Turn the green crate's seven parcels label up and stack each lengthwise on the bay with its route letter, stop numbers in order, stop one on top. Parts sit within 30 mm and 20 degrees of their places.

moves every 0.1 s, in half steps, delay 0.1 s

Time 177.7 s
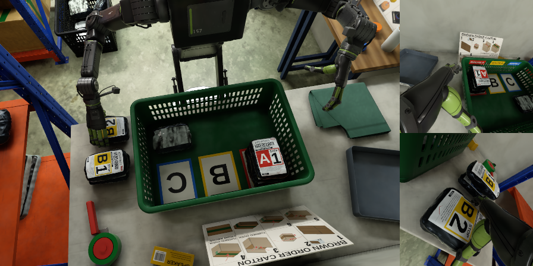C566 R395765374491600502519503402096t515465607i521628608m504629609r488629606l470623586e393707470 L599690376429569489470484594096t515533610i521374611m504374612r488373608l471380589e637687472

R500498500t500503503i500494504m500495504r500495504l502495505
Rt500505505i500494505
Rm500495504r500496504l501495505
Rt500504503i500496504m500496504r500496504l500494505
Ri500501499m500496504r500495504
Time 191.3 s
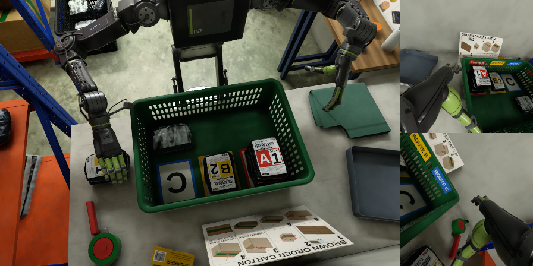C566 R428716316489591460549470418096t515465607i521629608m504629609r488630605l470623585e382687420 L599690375429569489470484594096t515533610i521374611m504374612r488373608l471380589e637687472

R420536523526524496500
R420540525526522494500
R426542526526522494500
R434544526526520494500
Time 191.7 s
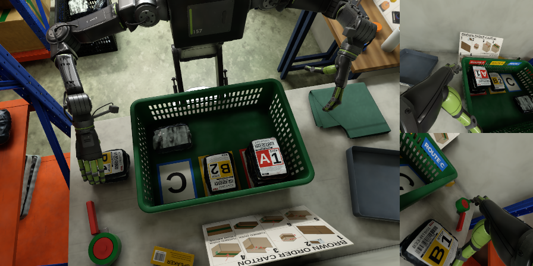C566 R410724322487597481531486406096t515465607i521629608m504629609r488630605l470623585e378678423 L599690375429569489470484594096t515533610i521374611m504374612r488373608l471380589e637687472

R446544525522516494500
R460544521518512495500
R477528514510506497500
hold
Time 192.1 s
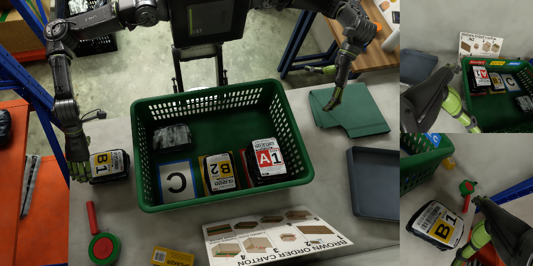C566 R399734327490600498520500402096t515465607i521629608m504629609r488630605l470623585e378677424 L599690375429569489470484594096t515533610i521374611m504374612r488373608l471380589e637687472

hold
hold
hold
hold
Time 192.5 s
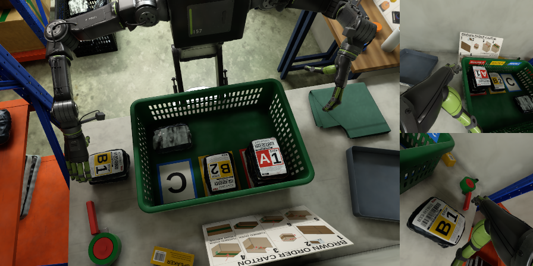C566 R397736328491600500518502402096t515465607i521629608m504629609r488630605l470623585e378677424 L599690375429569489470484594096t515533610i521374611m504374612r488373608l471380589e637687472

R502498502
hold
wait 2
R508516503t500503504i500495504m500495504r500496504l501498503
R517534507502498500500
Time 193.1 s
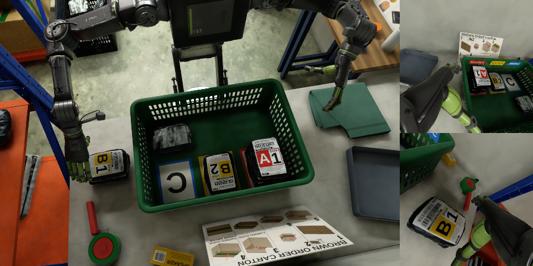C566 R397736328491600500518502402096t515465607i521629608m504629609r488630605l470623586e378677424 L599690375429569489470484594096t515533610i521374611m504374612r488373608l471380589e637687472

R517542507502496500500i500497503
R514542505t500501500i500499501m501500500
R512540505t500505503i500496502m500499501
R510538505500498500500t500501500i500499500m500501500
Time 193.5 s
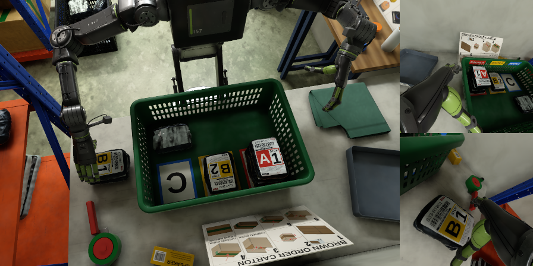C566 R401746329491600501520503402096t515468610i521624612m504625613r488626609l471621588e379684424 L599690375429569489470484594096t515533610i521374611m504374612r488373608l471380589e637687472

R506534505t500502501i500499501m500499501
R504528502t500498500i500502499m500501500
R502526502t500499500m500500499
R502520502m500500499
